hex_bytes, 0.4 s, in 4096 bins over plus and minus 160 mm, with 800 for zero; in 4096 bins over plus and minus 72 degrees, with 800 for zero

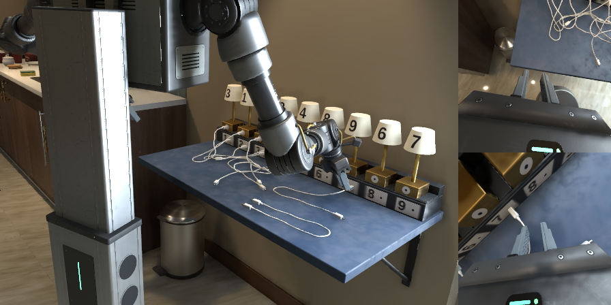R 403 539 1259, 44 89 9, 20 1 -98, 25. L -351 404 1533, 45 82 35, 61 0 -79, 25. Base. Camera 604, 1 33 94, 100 -3 0

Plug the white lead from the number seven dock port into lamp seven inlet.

72B90A78872F801989C62800800800800800800C62800800800
